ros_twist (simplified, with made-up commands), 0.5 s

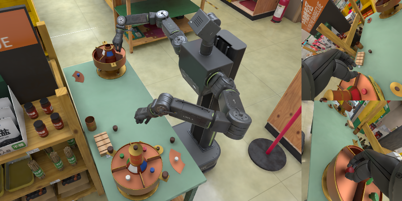R 350 -596 175, 1 -2 -100, 71 71 -1, 14, tips 12 25 105, 20 51 105, 5 53 105, -9 36 47, -18 35 43. L 513 192 313, 0 0 -100, -69 72 0, 10, tips 12 -28 104, 20 -51 105, 6 -51 105, -9 -34 56, -19 -34 49. Base. Camera 775 791 1170, -30 -61 -74, -90 44 1

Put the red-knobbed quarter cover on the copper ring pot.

right_twist: {linear: {x: 0.000, y: 0.001, z: -0.001}, angular: {x: 0.00, y: 0.00, z: 0.00}}
right_gripper: {position: 0.019}
right_thumb: {thumb_x: -0.001, thumb_y: -0.025, thumb_z: 0.005}
right_index: {index_x: 0.002, index_y: 0.012, index_z: 0.002}
right_middle: {middle_x: 0.000, middle_y: 0.018, middle_z: 0.004}
right_ring: {ring_x: 0.000, ring_y: 0.000, ring_z: 0.000}
right_little: {little_x: 0.000, little_y: 0.000, little_z: 0.000}
left_twist: {linear: {x: 0.000, y: 0.001, z: 0.000}, angular: {x: 0.00, y: 0.00, z: 0.00}}
left_gripper: {position: 0.010}
left_thumb: {thumb_x: 0.000, thumb_y: 0.000, thumb_z: 0.000}
left_index: {index_x: 0.000, index_y: 0.000, index_z: 0.000}
left_middle: {middle_x: 0.000, middle_y: 0.000, middle_z: 0.000}
left_ring: {ring_x: 0.000, ring_y: 0.000, ring_z: 0.000}
left_little: {little_x: 0.000, little_y: 0.000, little_z: 0.000}
cmd_vel: {linear: {x: 0.000, y: 0.000}, angular: {z: 0.000}}
